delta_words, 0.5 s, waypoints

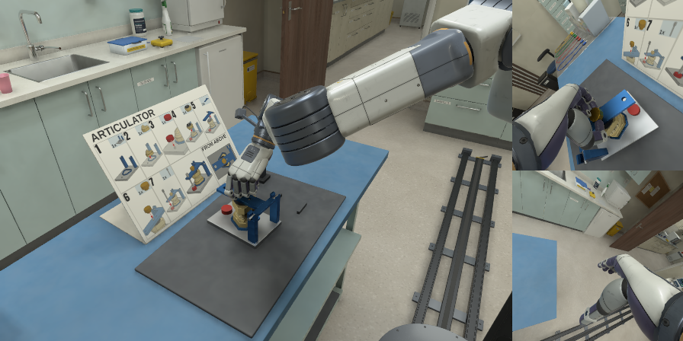R 387 93 1134, 0 100 0, -38 0 92, 96, tips 15 -12 123, 21 106 124, 4 106 125, -13 107 122, -28 104 102. L -34 528 706, 0 100 0, 66 0 75, 11, tips 17 -27 106, 18 -64 107, 6 -43 71, -10 -40 63, -21 -39 57. Base. Camera 630, 0 54 84, 100 0 0

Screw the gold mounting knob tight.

R up 1 near 1 L left 3 away 1 cw 65 tipleft 1 close 11t501488496i502512495m500500495r500499495l500499497 B501500500
